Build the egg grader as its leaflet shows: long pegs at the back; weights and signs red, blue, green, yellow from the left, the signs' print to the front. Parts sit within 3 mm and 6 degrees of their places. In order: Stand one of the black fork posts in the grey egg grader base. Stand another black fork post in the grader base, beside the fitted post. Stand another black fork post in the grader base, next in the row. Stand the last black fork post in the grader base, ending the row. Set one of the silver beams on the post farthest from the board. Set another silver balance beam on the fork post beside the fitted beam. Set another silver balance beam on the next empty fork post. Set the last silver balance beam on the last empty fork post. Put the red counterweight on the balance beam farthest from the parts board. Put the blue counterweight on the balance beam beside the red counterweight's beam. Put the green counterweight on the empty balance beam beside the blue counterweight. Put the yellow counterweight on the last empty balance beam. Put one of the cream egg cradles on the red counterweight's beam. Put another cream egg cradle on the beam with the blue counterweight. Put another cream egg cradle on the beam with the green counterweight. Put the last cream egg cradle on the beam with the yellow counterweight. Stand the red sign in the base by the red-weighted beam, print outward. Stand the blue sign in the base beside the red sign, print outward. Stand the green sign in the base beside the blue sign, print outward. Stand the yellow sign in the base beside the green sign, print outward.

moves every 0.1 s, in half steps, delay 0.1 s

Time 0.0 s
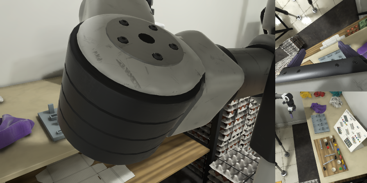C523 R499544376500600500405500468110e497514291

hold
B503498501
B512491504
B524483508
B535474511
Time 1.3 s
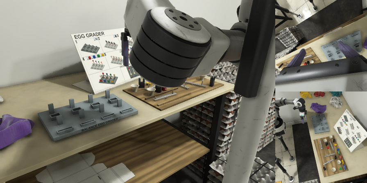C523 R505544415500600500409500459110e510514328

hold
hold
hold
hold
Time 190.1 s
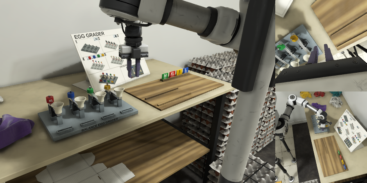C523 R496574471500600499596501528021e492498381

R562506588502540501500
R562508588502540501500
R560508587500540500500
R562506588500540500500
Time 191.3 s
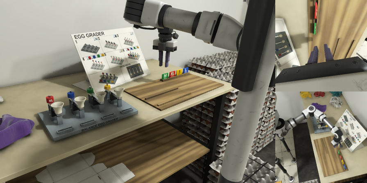C523 R534578525499600499584500446021e501507440

R551510573502538501500
R541512562502534501500
R533514549503526499500
R528518541503518499500
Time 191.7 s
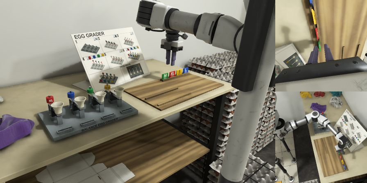C523 R543581539499600500568501426021e511511454

R521528531500510500500
R516534522
R510530513
R503522503
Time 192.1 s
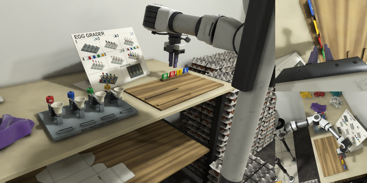C523 R548586545499600500563500422021e517515461

R500512500
hold
hold
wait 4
R497510501
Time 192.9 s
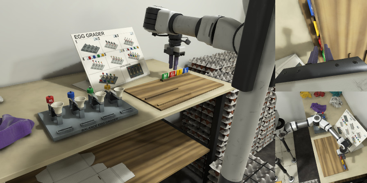C523 R548589545499600500563501422021e517517461

R497522501
R497534501
R497538501
R497534501
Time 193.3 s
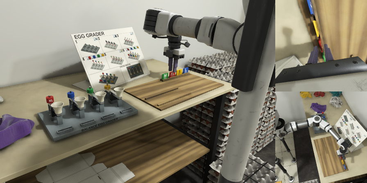C523 R547593545499600500563501422021e517519462

R500524500
R500512500
hold
hold
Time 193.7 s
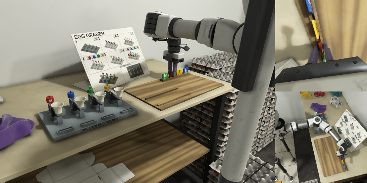C523 R547598545499600500563501422021e517521462

R500500500500500500479
hold
hold
hold
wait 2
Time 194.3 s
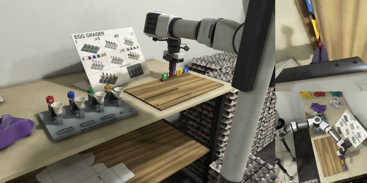C523 R547598545499600500563501422004e517521462

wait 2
R500478500
R498454499
R491424490
R483410475
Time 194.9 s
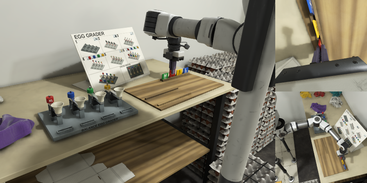C523 R547593545499600500563501422004e517519462

R463418451
R444440428500502500500
R432468411
R430484406
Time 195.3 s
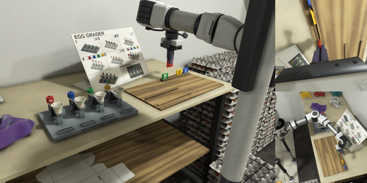C523 R540578536499600501563501422004e509510452

R429494403
R428494405498502499500
R426496404e455496397
R426496404e461502395
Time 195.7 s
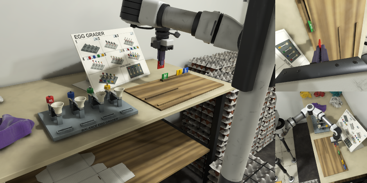C523 R526575517499600501562501422004e497506432

R429496403e469496392
R428496405e477494394
R428496405498502499500
R428496405
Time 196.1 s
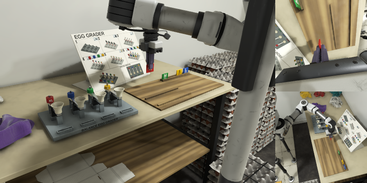C523 R511574498499600501562501421004e490505410

R428496405
R428494405
R428494405
R428494405
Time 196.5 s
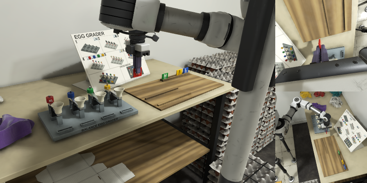C523 R497573478500600501561500421004e489505389

R428496405
R428496405500502500500
R428496405
R428494405
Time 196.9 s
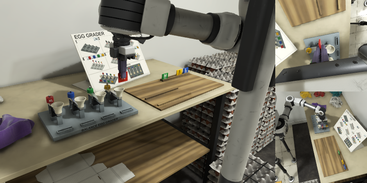C523 R482572459500600501561500420004e492505370

R428494405497500501500
R428496405
R428496405
R428496405500502500500
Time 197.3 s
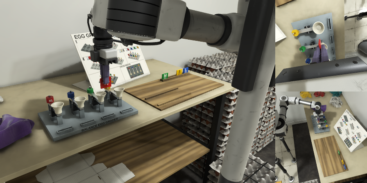C523 R467571440500600500560500420004e498505355

R428496405
R429498408
R433506414
R440516423
